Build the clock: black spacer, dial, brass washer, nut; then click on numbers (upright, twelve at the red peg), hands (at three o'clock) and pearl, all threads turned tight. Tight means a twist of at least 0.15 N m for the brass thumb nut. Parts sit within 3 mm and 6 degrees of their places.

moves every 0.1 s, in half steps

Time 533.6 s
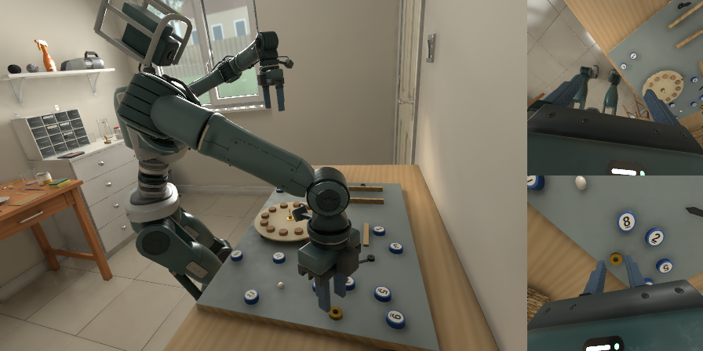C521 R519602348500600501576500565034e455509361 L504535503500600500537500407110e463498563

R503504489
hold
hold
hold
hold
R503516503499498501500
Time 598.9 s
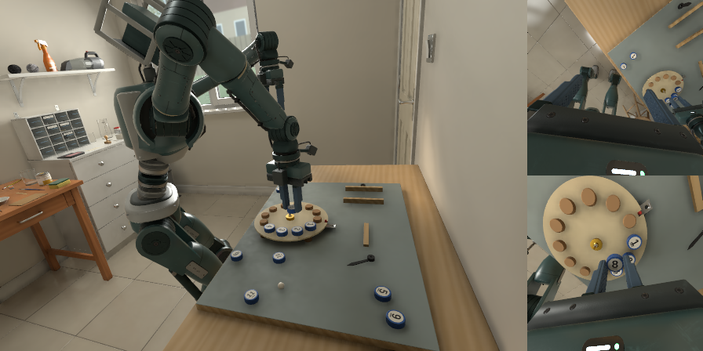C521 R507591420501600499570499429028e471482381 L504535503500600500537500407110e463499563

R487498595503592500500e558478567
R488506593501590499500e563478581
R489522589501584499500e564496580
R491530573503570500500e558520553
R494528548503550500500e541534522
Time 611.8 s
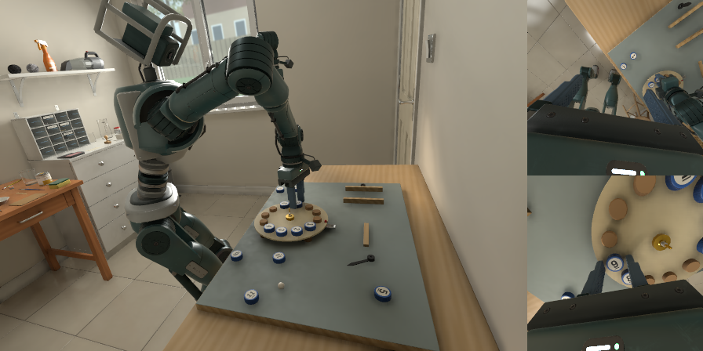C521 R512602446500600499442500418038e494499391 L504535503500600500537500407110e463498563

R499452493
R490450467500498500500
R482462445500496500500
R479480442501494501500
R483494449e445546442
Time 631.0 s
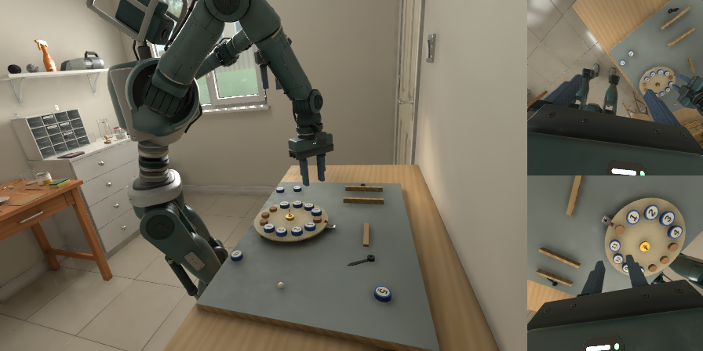C521 R524578431500600500408500460039e489466399 L504517503500600500536500407110e462482563

R500468500e506464503 L500468500e501464501
R500484500e510476504 L500482500e501476504
Re506492503
hold
hold
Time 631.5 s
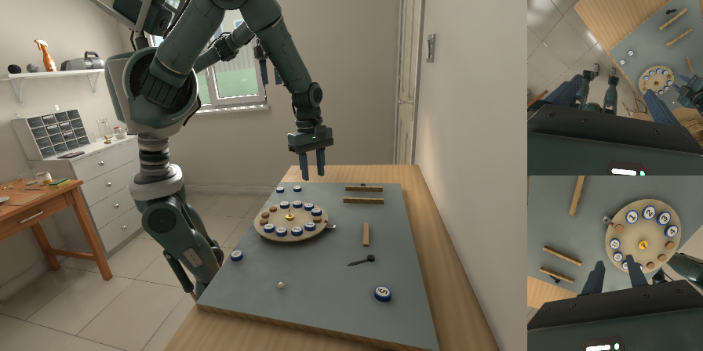C521 R524575431500600500408500460039e490461400 L504514503500600500537500407110e463477564

hold
R485506490e493506484
R465516479500500503500e487510470
R438530460e482506467
R417540447e475508457
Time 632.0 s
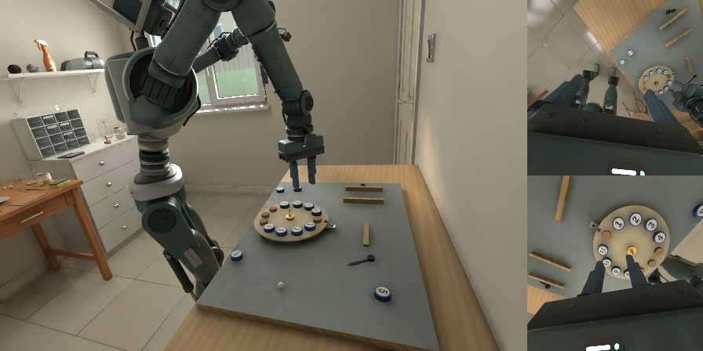C521 R514580425499600500408499460039e487462395 L504514503500600500536500407110e463477563

R404546443e476508462
R401548440e485506476
R403546438e483514472
R403546438e466530446
R401546440500498500500e451544428
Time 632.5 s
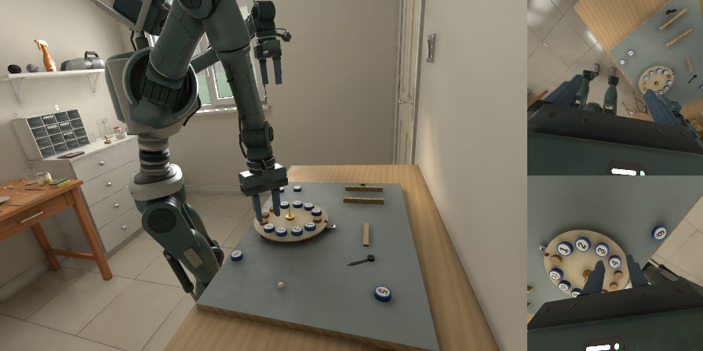C521 R488592408499600500408500460039e480466384 L504514503500600500537500407110e463477563

R404546440e444546429
R411542444e437548436
R420538453499498501500e440540447
R444526468e459526467
R469514480e479514484
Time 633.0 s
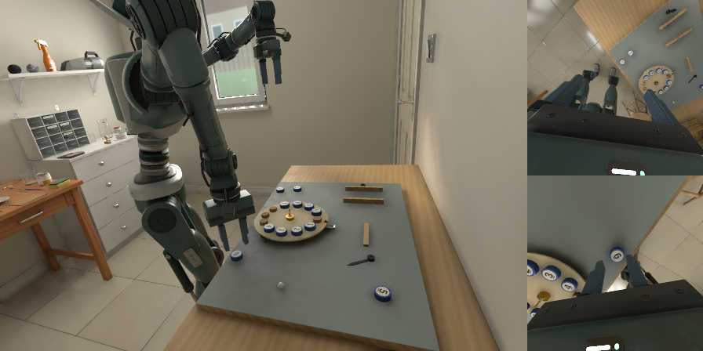C521 R469601397500600501409500460039e466477368 L504514503500600500537500407110e463477563

R487506490
hold
hold
hold
hold
R504514501
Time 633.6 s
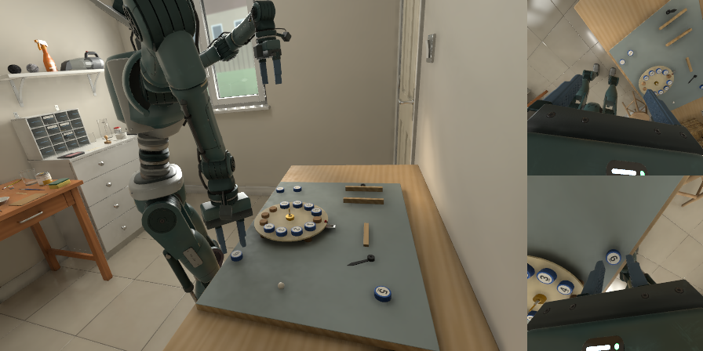C521 R468602396500600500409499459039e465477368 L504514503500600500537500407110e463477563

R506528503499498499500e489540483
R503532503e492538483
R501524501e497530491
R500514500
hold
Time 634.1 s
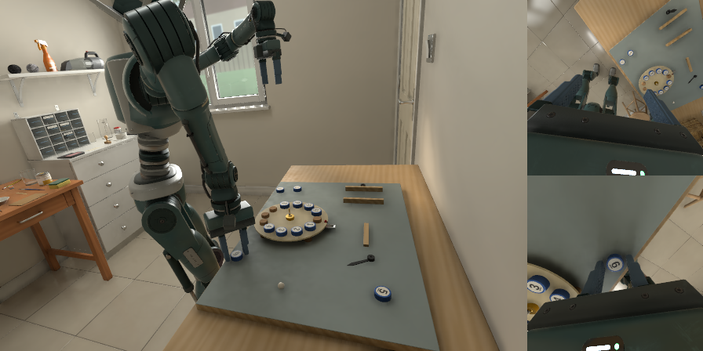C521 R469608396500600499409500459039e463485365 L504514503500600500537500407110e463477563

R500502500
R500502500500500500461
hold
hold
hold
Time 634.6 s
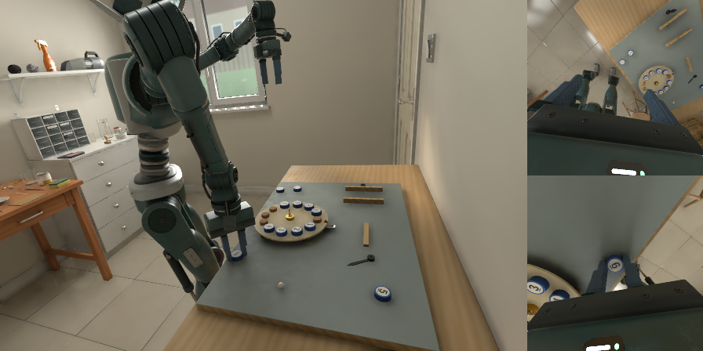C521 R469608396500600499409500459028e463486365 L504514503500600500537500407110e463477563

hold
hold
R501478501
R503456506500492500500e490454507
R510448521500468500500e494452511
R517454537500442500500
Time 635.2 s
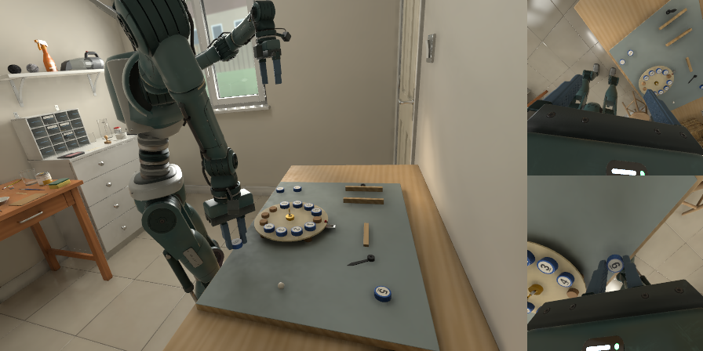C521 R471600399500600499417500445028e462479366 L504514503500600500537500407110e463477563

R524472552501422501500
R529490561501408501500
R529500564500404500500
R529502564500402500500e524550496
R529502564500402500500e518560493
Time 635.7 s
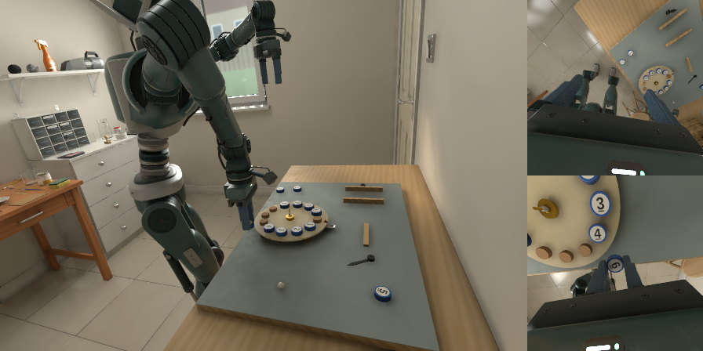C521 R478597416500600499488499401028e469484367 L504514503500600500536500407110e463477563

R529500564500404500500
R531500565501404501500
R529502564501404501500
R525504560501408499500
R524508552501420499500
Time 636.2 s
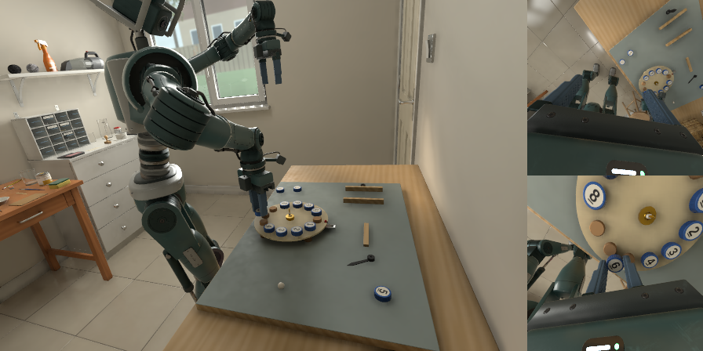C521 R485598432500600500567500425028e463515364 L504514503500600500536500407110e463477563

R517508537500446500500
R510508521500470500500
R503504509500486500500
hold
hold
hold
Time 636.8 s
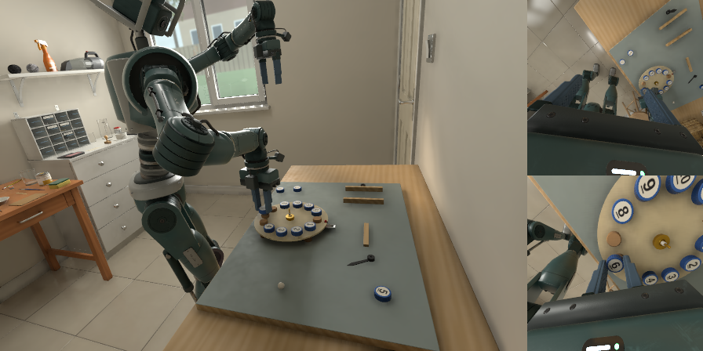C521 R487599436500600500581500441028e462528367 L504514503500600500537500407110e463477563

hold
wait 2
R503500494
R506502489499502499500
R504512490
R501522496500500500500
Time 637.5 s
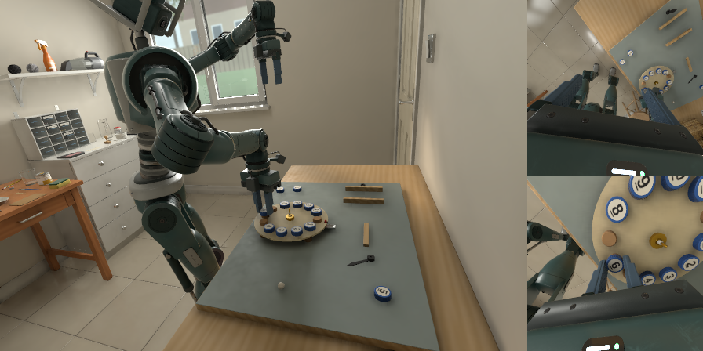C521 R488601434501600499580499440028e462527366 L504514503500600500537500407110e463477563

R499524499
R500518500
R500520500
R500524500
R500524500
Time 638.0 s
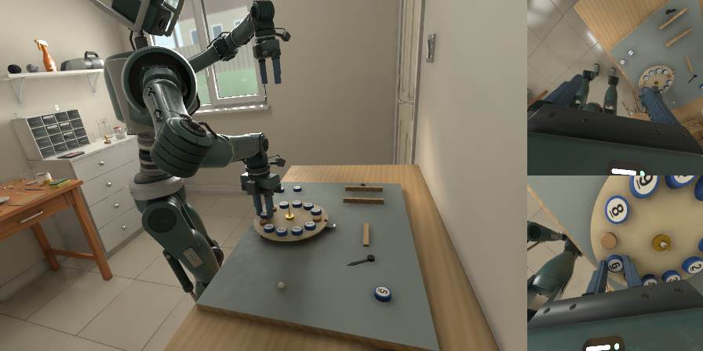C521 R488603434501600499580499441029e461528367 L503514503500600500536500407110e463477563

hold
hold
hold
R500510500
R500502500501500501510
R500500500
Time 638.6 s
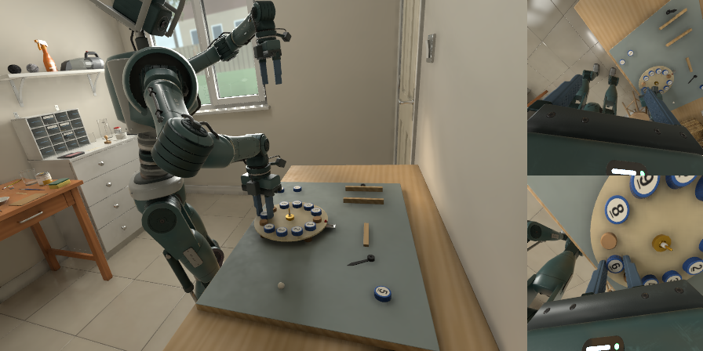C521 R488603434500600500580500441034e461528367 L504514503500600500537500407110e463477564

hold
hold
R500496500
R500478500
R503464497
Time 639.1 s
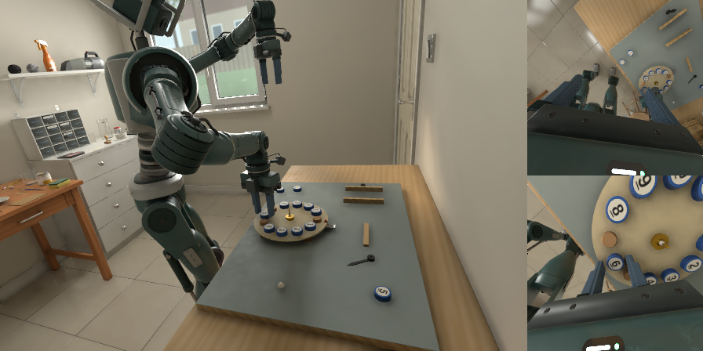C521 R488600434500600500580500441038e462527366 L504514503500600500537500407110e463477563

R516472479
R529490458500498500500
R547498431500494500500
R563500410500492500500
R571498402500492500500
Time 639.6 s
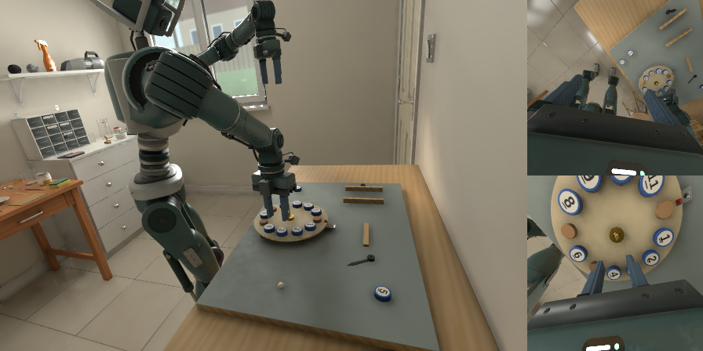C521 R499598418500600500583500444038e467503364 L504514503500600500536500407110e463477563

R571498402500492500500
R570498400499490499500
R569500401499490499500
R570500400500490500500
R569500401500490500500
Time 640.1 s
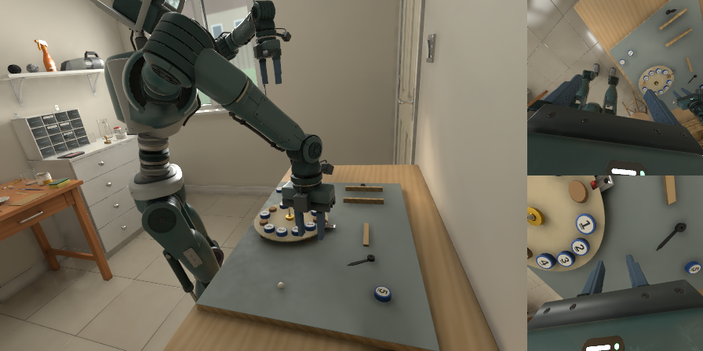C521 R518597391500600500587500451038e469491366 L504514503500600500537500407110e463477563

R567500403500490500500
R569500404500490500500
R570504403497490500500
R570512403497490500500e491634506
R563520410499492501500
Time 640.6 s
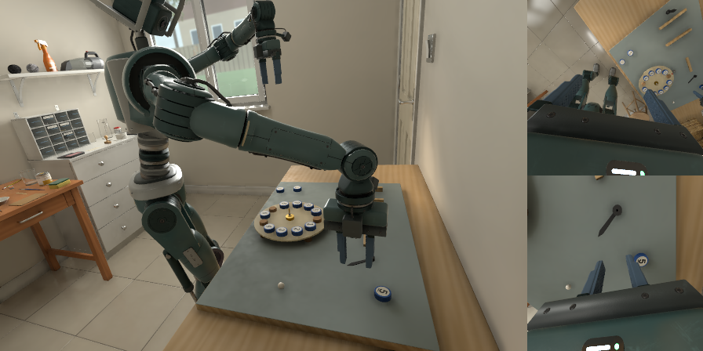C521 R537598365501600500591500459038e466513365 L504514503500600500536500407110e463477564

R556524425499492501500
R537520449497494500500
R521510473497496500500
R509504489
hold
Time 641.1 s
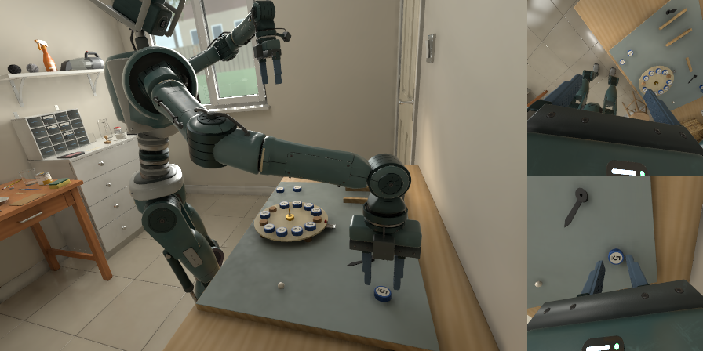C521 R544602355500600500593500462038e473528373 L504514503500600500537500407110e463477563

hold
hold
hold
R501514499
R501526499
R503528500
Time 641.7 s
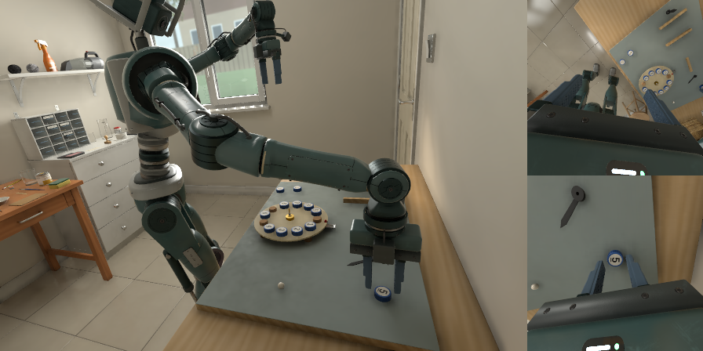C521 R544605355500600500592500462038e474529374 L504514503500600500537500407110e463477563

R500524500
R500514500
R500508500
hold
hold
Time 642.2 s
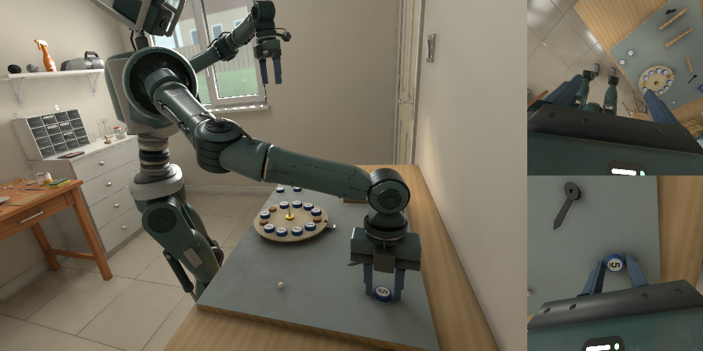C521 R544608355500600500592500462038e475531376 L504514503500600500536500407110e463477563

R500498500501500499462
hold
hold
hold
hold
hold
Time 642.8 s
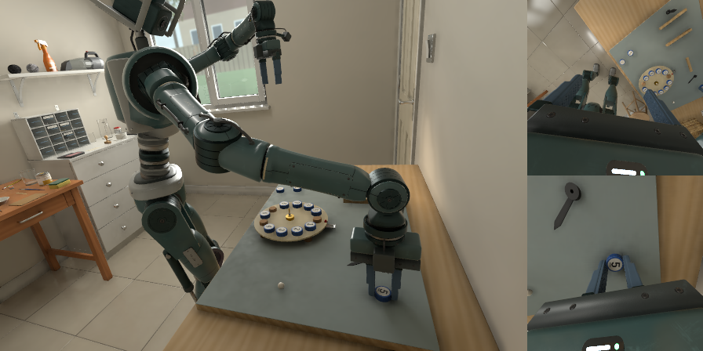C521 R544608355501600500592499462028e475531375 L504514503500600500537500407110e463477563

R500480500
R497458503
R486444514
R470446532500496500500
R452464556499492499500e465398453
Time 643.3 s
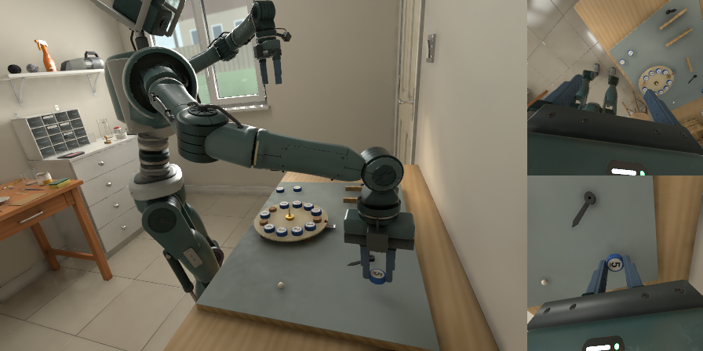C521 R541598358501600499593499463028e469522368 L504514503500600500537500407110e463477563

R436488577500492500500
R426500587501492501500
R424502589503490500500
R424502586503492500500
R426502584501492501500
